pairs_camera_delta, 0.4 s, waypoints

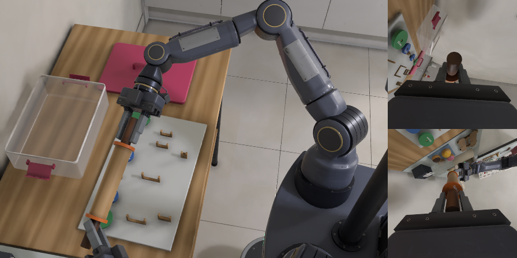R -167 19 1249, -34 92 -21, 86 21 -46, 34. L -244 237 1202, -47 -76 45, -34 -31 -88, 25. Base. Camera 1303, 0 -58 -81

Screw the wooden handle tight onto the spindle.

R: position x=+0 y=+0 z=+0 rotation rx=+17.5 ry=-49.4 rz=+10.7 | L: position x=+0 y=-1 z=-1 rotation rx=+0.6 ry=+0.1 rz=-0.1 grip=-25 | base forward=+0 left=+0 turn_left=+0.0
